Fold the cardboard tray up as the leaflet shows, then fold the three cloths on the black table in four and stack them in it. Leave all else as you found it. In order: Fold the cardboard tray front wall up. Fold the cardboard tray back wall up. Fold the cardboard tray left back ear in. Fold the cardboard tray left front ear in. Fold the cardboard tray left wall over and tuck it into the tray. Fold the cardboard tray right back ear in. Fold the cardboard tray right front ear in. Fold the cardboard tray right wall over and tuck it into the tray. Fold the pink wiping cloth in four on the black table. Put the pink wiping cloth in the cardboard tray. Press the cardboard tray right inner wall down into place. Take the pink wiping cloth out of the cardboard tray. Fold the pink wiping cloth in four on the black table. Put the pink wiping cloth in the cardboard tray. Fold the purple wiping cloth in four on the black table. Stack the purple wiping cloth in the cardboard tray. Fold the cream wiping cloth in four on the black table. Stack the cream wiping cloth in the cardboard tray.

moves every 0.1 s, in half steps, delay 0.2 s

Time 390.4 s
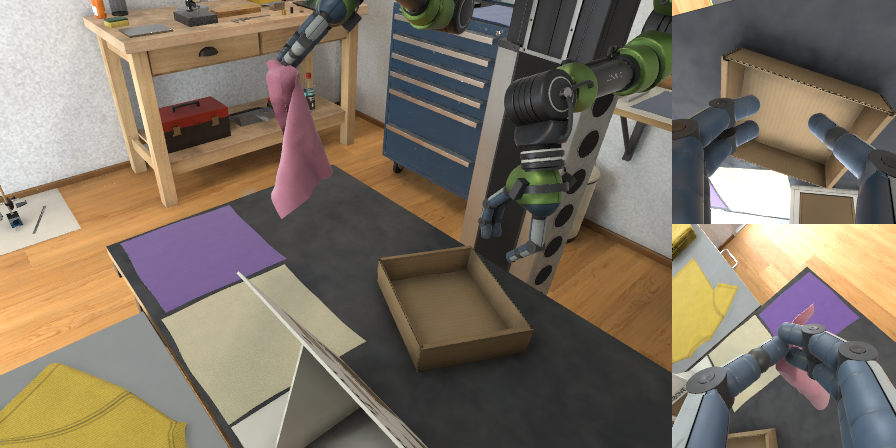C535 R476561461432569474490526596000t500495643i512504645m488507646e561559555 L566621410481598511538518409039t500529646i512472647m488472647e643550463

hold
L484496510498506507500t500502500i500498500m500498500
L470492517496512512500t500503500i500497500m500497500
L457488524493516517500
L456488524494516519500t500503500i500497500m500497500
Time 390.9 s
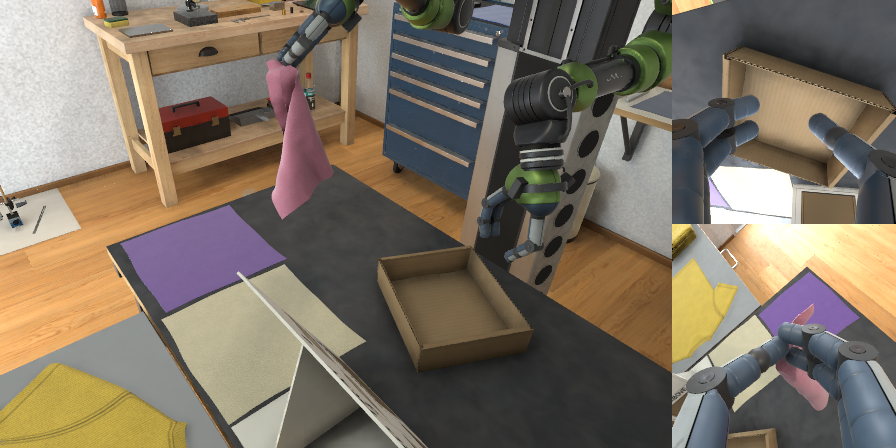C535 R476561461432569474490526596000t500495643i512504645m488507646e561559555 L565621411480597511536518409041t500530646i512472647m488471647e643550463

L456488524494516519500
L456488526494516519500t500503500i500497500m500497500
R500500500 L456488524494518519500
L456488524494518519500t500503500i500497500m500497500
L456488524494518519500
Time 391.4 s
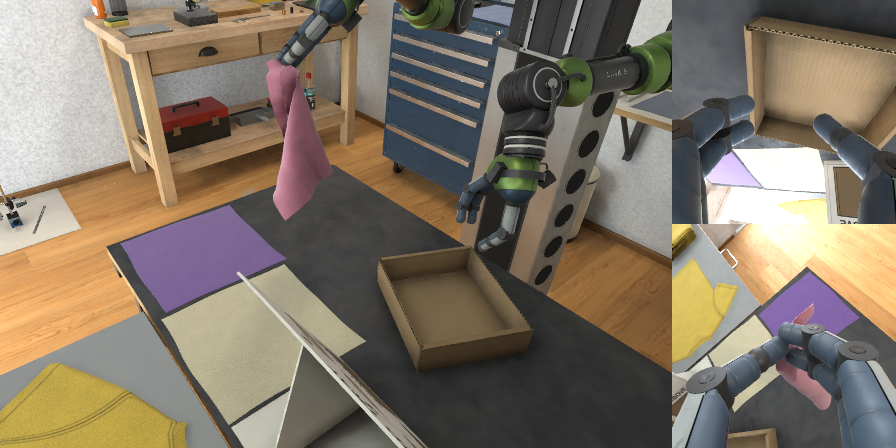C535 R476561461432569474490526596000t500495643i512504645m488507646e561559555 L555618416468594509522517404049t500533646i512468647m488468647e649549455

L454488525493516517500t500503500i500497500m500497500
L454488527493516517500
L454488525494516519500t500503500i500497500m500497500
L456488524494518519500
L456490524494518519500t500503500i500497500m500497500
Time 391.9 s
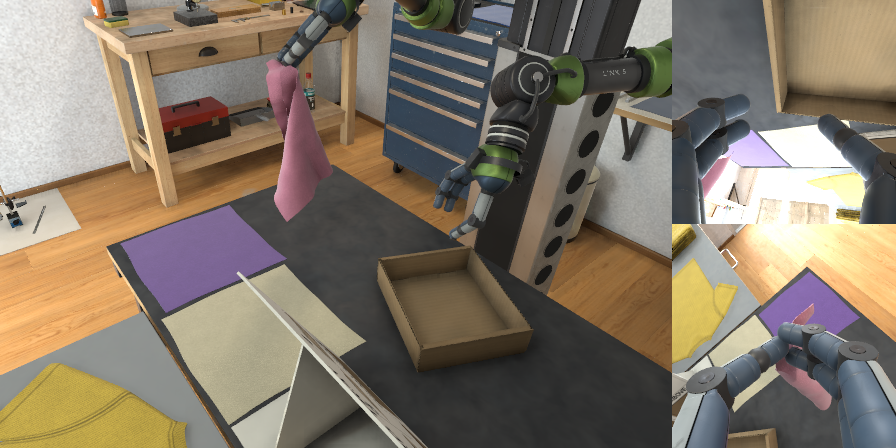C535 R476561461432569474490526596000t500495643i512504645m488507646e561559555 L545615421457590510508514401055t500537646i512465647m488464647e651549447

L456488524494516519500
L456488524494516519500t500503500i500497500m500497500
L456488524493516517500
L456490524493518517500t500503500i500497500m500497500
L456490524493518517500
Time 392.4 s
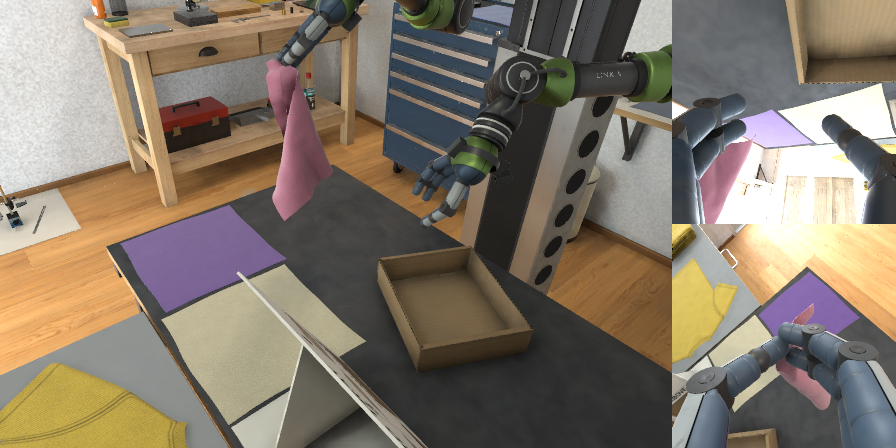C535 R476561461432569474490526596000t500495643i512504645m488507646e561559555 L535613426446584512494510401062t500541646i512461647m488461647e651549440

L456488524494518519500t500503500i500497500m500497500
L454488525494516519500t500502500
L457488524493516517500
L470492517496512512500
L486494509498506507500
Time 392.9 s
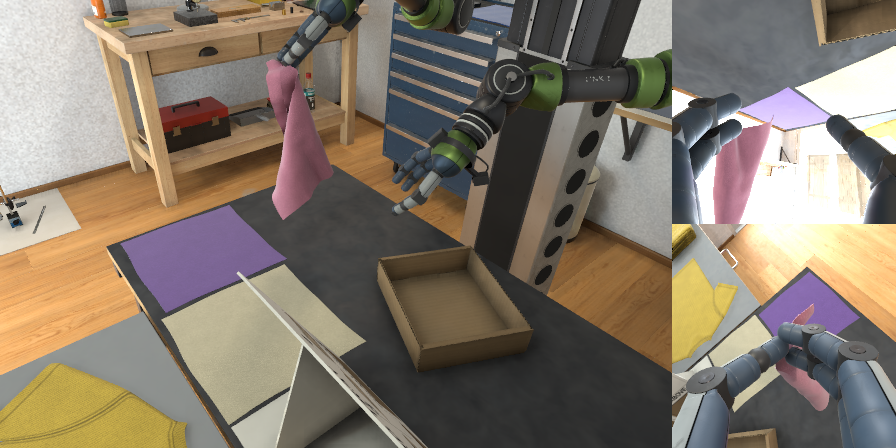C535 R476562461432569474490526596000t500495643i512504645m488507646e561559555 L524610431438577515480503402069t500544646i512458647m488458647e648551436

hold
hold
hold
hold
hold
L500502500
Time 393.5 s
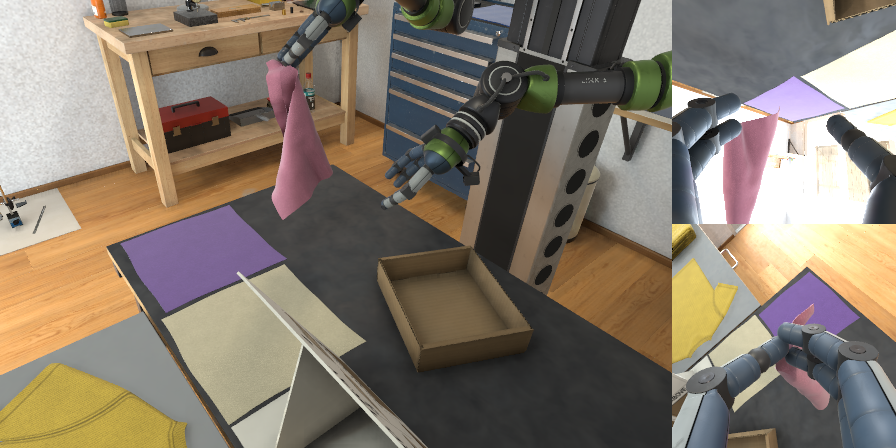C535 R476561461432569474490526596000t500495643i512504645m488507646e561559555 L522610433435574516476501403069t500544646i512458647m488457647e646552435

L499502498
hold
hold
hold
R501500502508492506500
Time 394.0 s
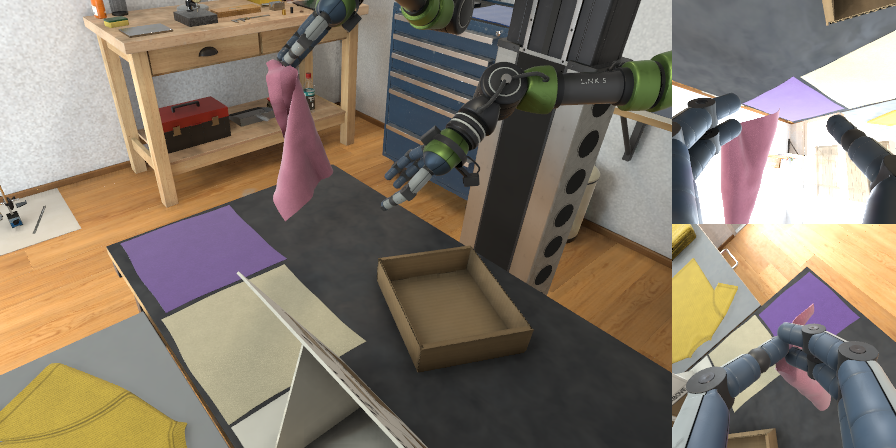C535 R476562461432569474490526596000t500495643i512504645m488507646e561559555 L522610433435574516476501403069t500544646i512458647m488457647e646552436

R501502502515482512500
R499502504521476518500
R499502504523474517500
R499502504523474517500
R499502504525472517500
R498502505524472519500
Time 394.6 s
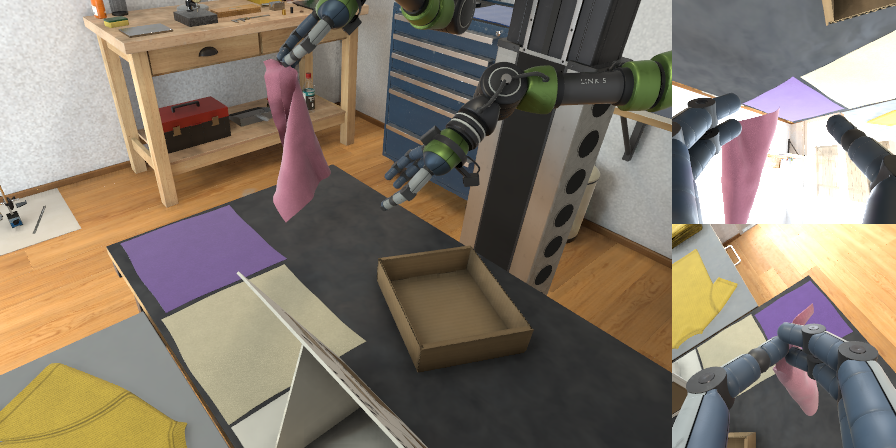C535 R476562461429565473477514596000t500495643i512504645m488507646e562559555 L522610433435574516476501403069t500544646i512458647m488457647e646552436

R498502505524472519500
R499502504523474517500
R499504504525474517500
R499502504525474517500
R498502505526472518500
